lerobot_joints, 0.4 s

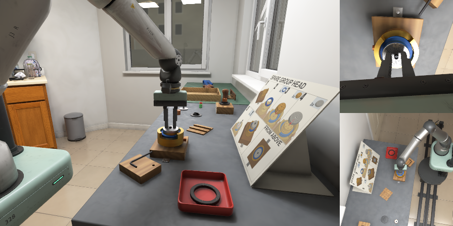R joints -19 31 30 101 -19 54 139, 426 343 99, 0 0 -100, -99 -13 0, 18. Torso joints 449. Base. Camera 541 -276 326, -18 94 -28, 98 19 0
{"j1.pos": -18.7, "j2.pos": 31.1, "j3.pos": 30.4, "j4.pos": 100.5, "j5.pos": -19.1, "j6.pos": 53.7, "j7.pos": 139.5, "grip.pos": 16, "t1.pos": 449.3, "forward.pos": 0.0, "left.pos": 0.0, "turn_left.pos": 0.0}

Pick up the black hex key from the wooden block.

{"j1.pos": -17.7, "j2.pos": 28.3, "j3.pos": 32.7, "j4.pos": 101.9, "j5.pos": -21.5, "j6.pos": 56.9, "j7.pos": 128.5, "grip.pos": 16, "t1.pos": 449.3, "forward.pos": 0.0, "left.pos": 0.0, "turn_left.pos": 0.0}
